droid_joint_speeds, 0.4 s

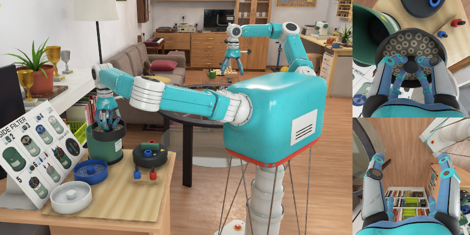R joints 127 66 -96 101 -55 90 147, 427 -208 320, 0 0 -100, 0 100 0, 126, tips 0 -73 123, 72 0 123, 0 72 123, -72 0 123. L joints 101 104 -94 91 -72 91 -127, 400 568 220, 0 0 -100, -68 -73 0, 24, tips 0 19 122, 19 0 122, 0 -19 123, -19 0 123. Torso joints 341. Base. Camera -589 1041 685, 71 -59 -38, -64 -77 0

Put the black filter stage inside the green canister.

[0.00, 0.00, 0.00, 0.00, 0.00, 0.00, 0.00, 0.00, 0.000, 0.000, 0.000, 0.000, 0.000, 0.000, 0.000, 0.000, 0.000, 0.000, 0.000, 0.000, 0.07, -0.77, -0.17, -0.85, 0.11, -0.05, -0.16, 0.92, 0.000, 0.000, 0.000, 0.000, 0.000, 0.000, 0.000, 0.000, 0.000, 0.000, 0.000, 0.000, 0.001, 0.000, 0.000, 0.000]
